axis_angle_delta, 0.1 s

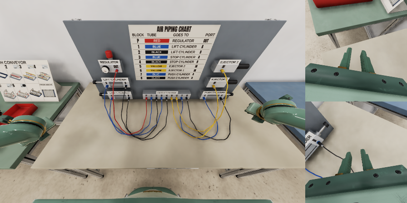R 465 -540 942, 50 -44 -74, -67 -74 -1, 25. L 365 525 934, 33 59 -74, 87 -49 -1, 25. Base. Head 0 47. Camera 141 0 1386, 68 0 -73, 0 -100 0

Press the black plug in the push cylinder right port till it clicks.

right position: 3.2 1.2 0.0; rotation: 0.00 -0.05 1.00 9.0
left position: 0.2 0.0 0.5
base: 0.0 0.0 0.0
